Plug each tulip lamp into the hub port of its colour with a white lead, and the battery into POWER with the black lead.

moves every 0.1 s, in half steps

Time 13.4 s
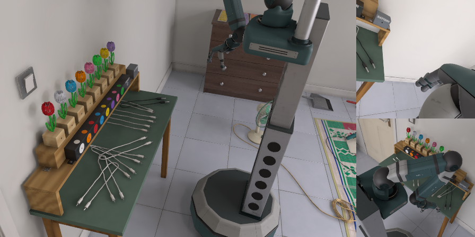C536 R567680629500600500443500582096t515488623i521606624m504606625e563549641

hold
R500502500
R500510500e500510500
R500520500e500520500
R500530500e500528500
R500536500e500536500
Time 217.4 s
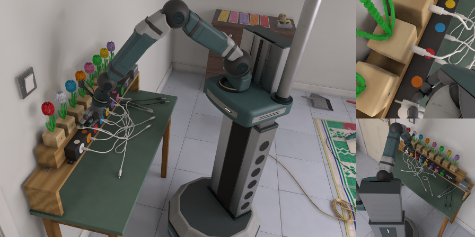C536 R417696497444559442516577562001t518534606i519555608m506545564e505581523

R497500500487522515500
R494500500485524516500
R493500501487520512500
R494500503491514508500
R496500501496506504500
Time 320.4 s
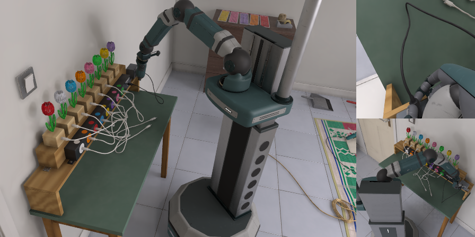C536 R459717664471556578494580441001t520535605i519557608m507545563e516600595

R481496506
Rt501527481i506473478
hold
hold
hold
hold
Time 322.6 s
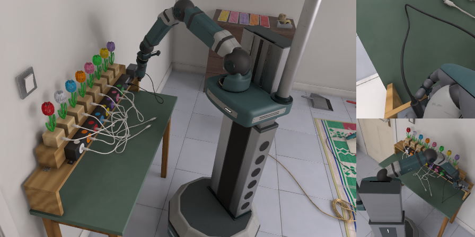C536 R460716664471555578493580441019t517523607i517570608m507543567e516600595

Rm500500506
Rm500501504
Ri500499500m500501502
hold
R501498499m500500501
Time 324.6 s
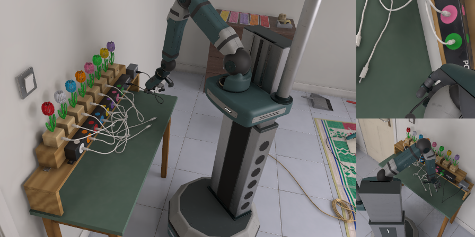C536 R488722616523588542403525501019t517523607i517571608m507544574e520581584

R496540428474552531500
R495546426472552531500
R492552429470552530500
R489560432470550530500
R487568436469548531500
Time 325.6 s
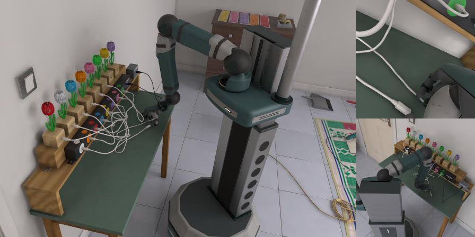C536 R481753586490599489425500566019t517523607i517571608m507544574e500613581

hold
hold
R499498501500500500500
Rt500505500i500495500
R492504494500498500500
R485510487500494500500i500495500
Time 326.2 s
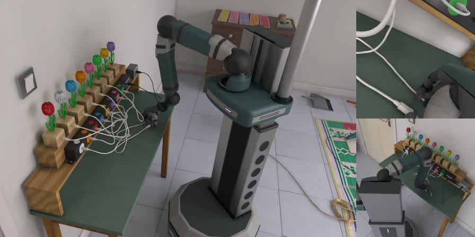C536 R480753585490599488425500566014t517526607i517567608m507544574e499614581

R485514487500494500500i500495500
R491518490500496500500t500501500i500495500
R495522494t500502500i500495500
R499520499t501503500i501495500
R500512500t501504500i501495500
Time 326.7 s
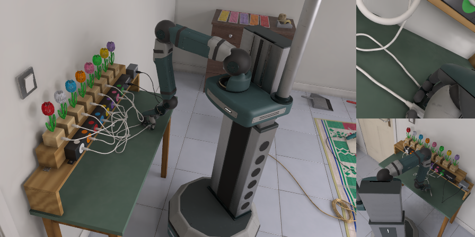C536 R478758583490599488423500564007t517530607i518560608m507544574e497619579

Rt500504500i500495500
Rt500504500i501495500
R500502500501498499500t500504500i501495500
R500502500509486495500t500500499i500499499
R499502499517472490500t500501499i500498498m500500498
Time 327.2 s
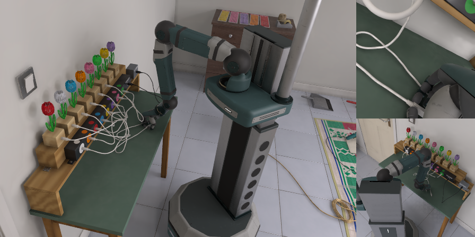C536 R478758583492599490420500560001t518533607i519556608m507544574e497619579

R497502497526456484500t500502498m500500497
R497500497535444482500t500503499i501496499m500500497
R497500497540440485500m500500497
R497500494543438488500m500500497
R500502494547442492500
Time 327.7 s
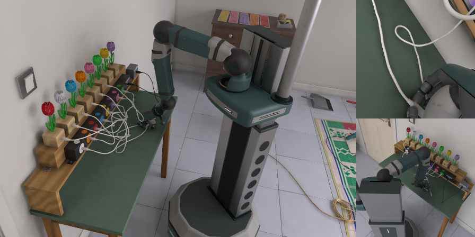C536 R477758584503597524401499514001t518534606i519555608m507544570e496619575

R500502494550444498500m500500497
R503502494551450502500
R503504494549456507500m500500497
R502504496541468509500
R503504497529478508500
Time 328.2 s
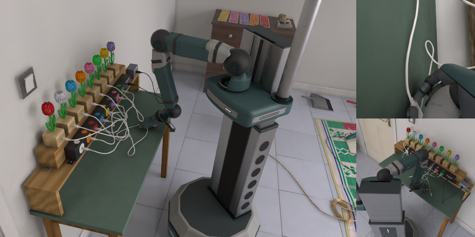C536 R477757584481578560404500471001t518534606i519555608m507544566e493628572

R501504499517490504500
hold
R501504501500500500500
hold
hold
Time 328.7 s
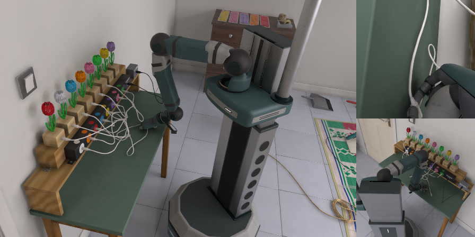C536 R477757584477573564406500466001t518534606i519555608m507544565e493631571

hold
hold
hold
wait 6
R503490503501500499500
R504472507502500496500t501505498i501494497m500501500
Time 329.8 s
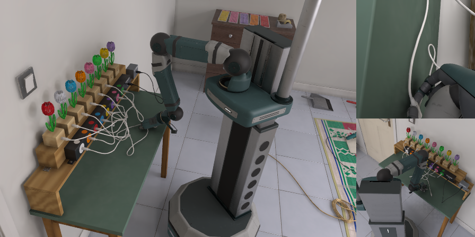C536 R477756584477573565406501466001t518534606i519556608m507544565e493630572

R509444519505498490500t501508496i501490494m500501499
R514420530508496482500t501505497i501493496m500501498
R515404538511492474500t500503498i501495497
R512394537513486467500t500505498i501494497
R504390534513478464500t500506497i501493496
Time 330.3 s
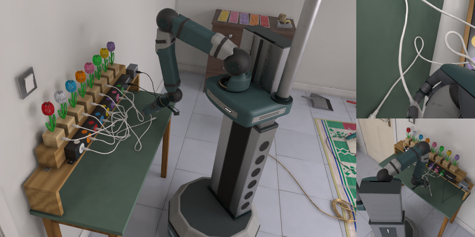C536 R480734591486570570411522460001t518534606i519555608m507545563e500601574

R494388529512474462500t501507496i502492495
R482390525510468461500t501508495i502491494
R469392523510462458500t501509495i502490493
R447404522509454457500i502489493m500500499
R425422519506452459500
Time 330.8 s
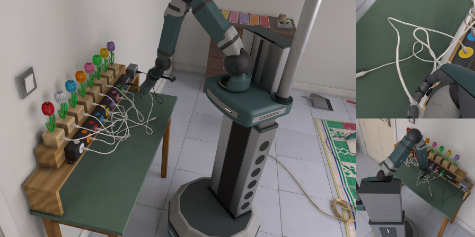C536 R473705598487567573443555439000t518535605i520555607m507545563e520569565

R406444521503456465500
R393464522503462473500
R394482520501472483500
R404492517501482489500
R432498511500490494500
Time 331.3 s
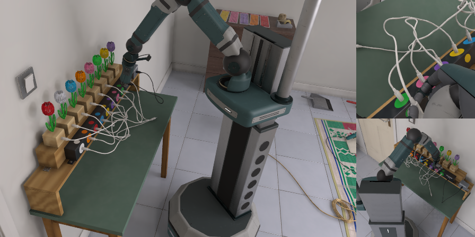C536 R446696603480569569478566428000t518535606i519555607m507545562e514574564

R457500506500494497500
R481500503
R494500500
hold
hold
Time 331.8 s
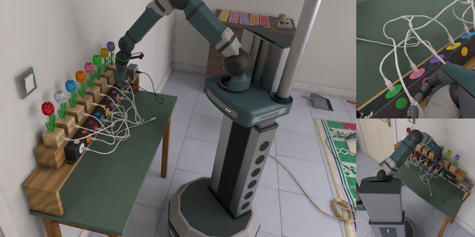C536 R440696603479569569481566428000t518535606i519555607m507545562e511577564

hold
hold
hold
hold
hold
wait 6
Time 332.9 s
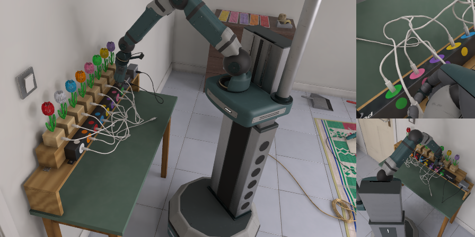C536 R440696603479569569481566428000t518535606i519555607m507545562e511577564

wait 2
R497504500
R493506501
R490506501
R490502501500498500500
R494500500
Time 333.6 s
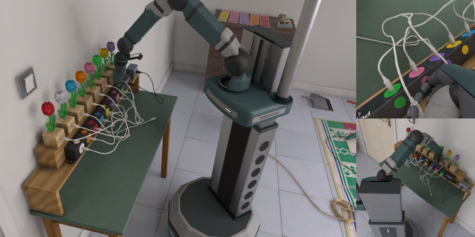C536 R439697604479569569482566428000t518535606i519555607m507545562e510579565

R497500500
hold
hold
hold
hold
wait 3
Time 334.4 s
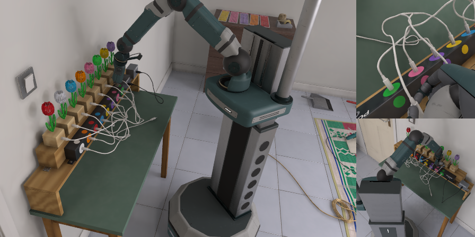C536 R438697604479569569482566428000t518535606i519555607m507545562e510579564

hold
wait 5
R496500501
R491500502
R491498502499496496500
R494496503499492490500
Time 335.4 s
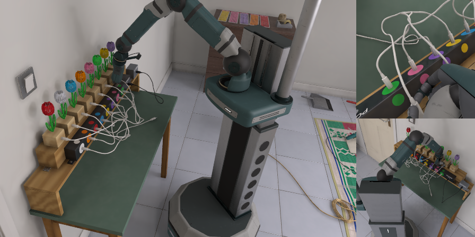C536 R437697604479570568483567427000t518535606i519555607m507545562e509580565

R497494503498490486500
R498494504498490486500
R496498504
R494500503
hold
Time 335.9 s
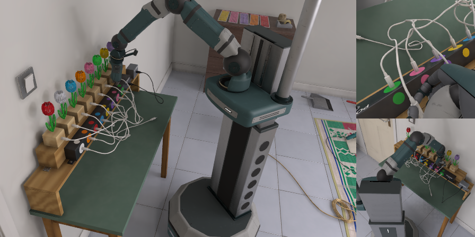C536 R436697605481573566494566425000t518535606i519555607m507545562e507582565

hold
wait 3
R493500501t502512494i503487491m500500501
R487500504t503520488i505480485
R486498505t504525483i506476480
R484496506
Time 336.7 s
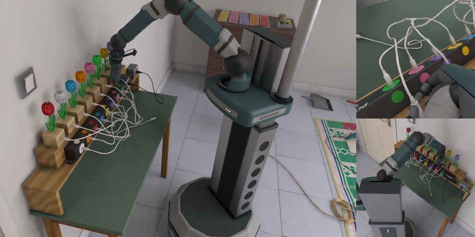C536 R435697605481573566494566425000t519535605i519554607m507545563e507583566

R477496507t503526483i506475480
R474498507t502525484
R478496506501500501500t501524485i506474479m500500499
Rt501525483i506474479
hold
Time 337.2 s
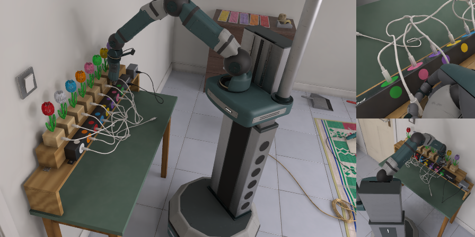C536 R433696606481573566494566425000t521537604i519555607m507545562e506585566

hold
R494496503
R500496500
R503498500
R503498500
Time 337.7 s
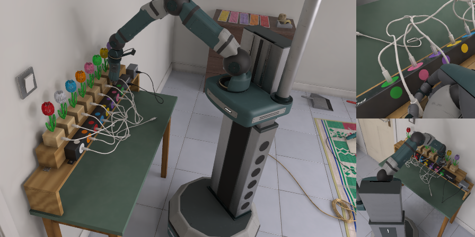C536 R433696605480572566494566425000t519537605i519555608m507545562e506584566

hold
hold
Rt501514492i503485491
Rt501500500i500499500
Rt500498500i500502500
Rt500496501i500503499
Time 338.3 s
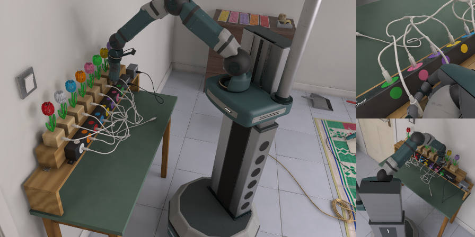C536 R434696605480572566494566425001t519535605i518558609m507545562e506584566

R501500501t499490500i499511498m500499503
Rt497485501i498516498m500499507
Rt498491501i498512499m500498507
R499500499i499504500m500499507
Rt500501500m499500505
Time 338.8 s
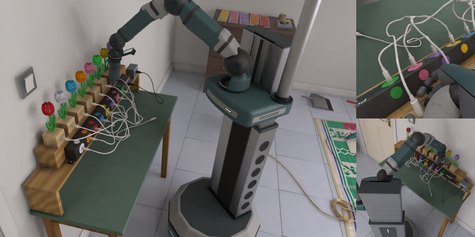C536 R433696605480572566494566425020t517522607i517572607m507543571e506584566

hold
Rm500501502
hold
R507494499500502500500
R516484497
R537476493498512504500
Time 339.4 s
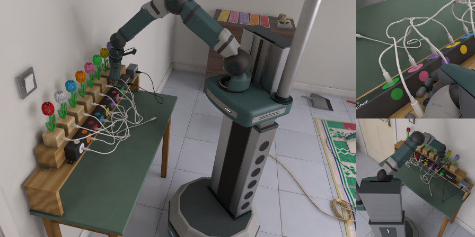C536 R435695605481573566493566425019t517523606i517571607m506544574e508582565

R568474489498528507500
R594484487495540510500
R610498487492552512500
R610514487489564515500
R601530492488572519500
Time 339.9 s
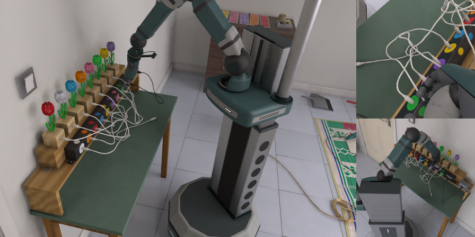C536 R461693602501575566456559433019t517523606i517571607m506544574e521568563

R587544497486578521500
R569552502483580523500
R555558504483580526500
R545562505482578527500
R536566507482578527500
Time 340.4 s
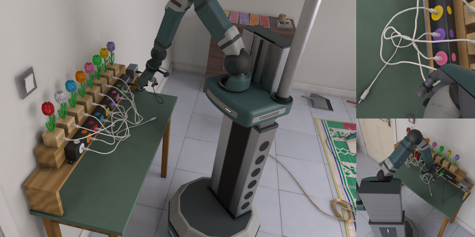C536 R480708601525587543409536479019t517523606i517571607m506544574e522570570

R529568508482576530500
R527572508480576532500
R525576510479574533500
R521582508480572534500
R518588508478572536500
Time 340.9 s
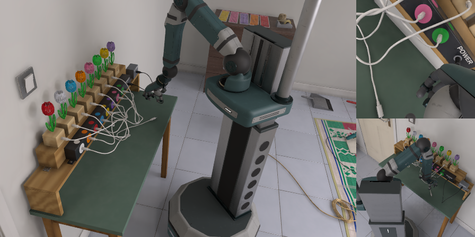C536 R487729602515599508410510543019t517523606i517571607m506544574e515586583

R512594508478566536500
R505598506480558534500
R501584504485546528500
R498558504489528518500
R499532501495514510500
